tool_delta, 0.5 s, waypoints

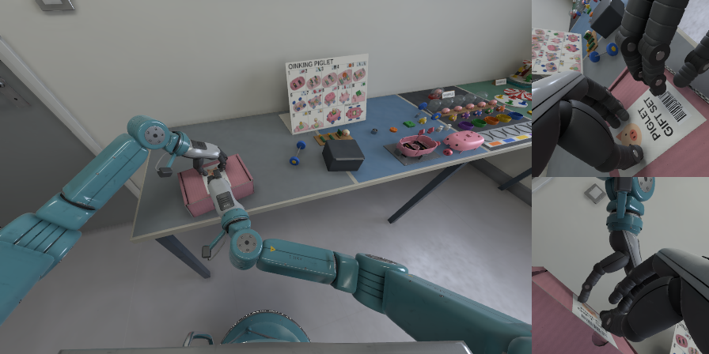R -144 418 322, -30 58 75, -26 -81 53, 15, tips 15 32 124, 21 61 125, 5 62 125. L -176 435 397, -5 99 13, -89 1 -45, 35, tips 15 -22 124, 21 -71 125, 4 -72 126. Base. Camera 1284, 0 76 65, 100 0 0

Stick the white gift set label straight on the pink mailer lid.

R497464488486506500500t500500500i500499500m500499500 L501501510498501500508t500503501i501492501m500500500 B500500500
